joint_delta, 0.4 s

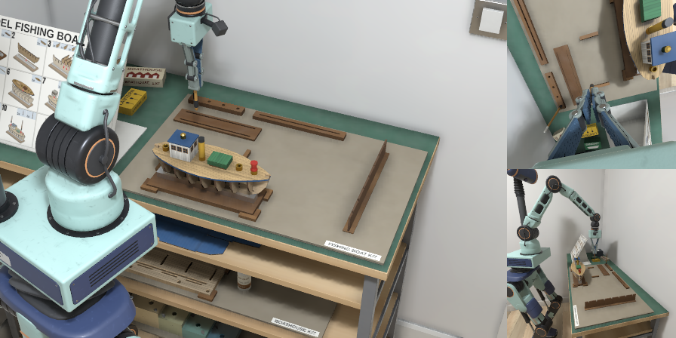R joints -4 28 19 102 -12 51 102, 495 163 985, 2 0 -100, -96 -29 -2, 4. Torso joints 378. Camera -630 -931 2017, 60 49 -64, 64 -77 0

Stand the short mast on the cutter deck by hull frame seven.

R528355515680551463474496
